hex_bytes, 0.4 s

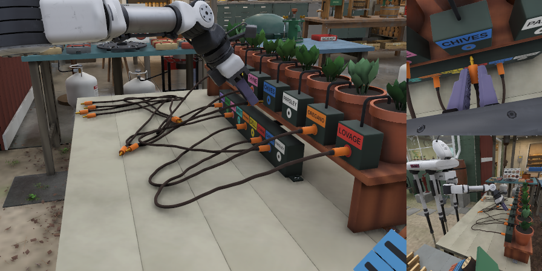R 110 246 881, 57 80 15, 25 0 -97, 12. Base. Camera 388, 0 36 93, 100 0 0

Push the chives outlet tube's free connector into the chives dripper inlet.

85A7F58307E57C5810FF1800800800
